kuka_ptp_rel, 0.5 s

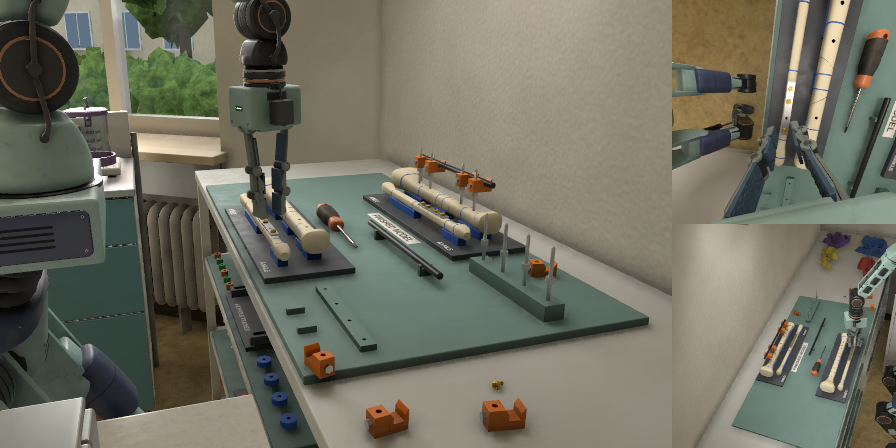R joints -17 13 -4 136 2 31 -100, 345 76 105, 0 0 -100, 93 37 0, 24. Torso joints 348. Base. Camera 130 -842 357, 32 90 -29, 94 -34 0

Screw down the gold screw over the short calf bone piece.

PTP_REL {A1 7.13, A2 1.14, A3 6.03, A4 0.80, A5 -2.62, A6 -1.99, A7 -30.46}
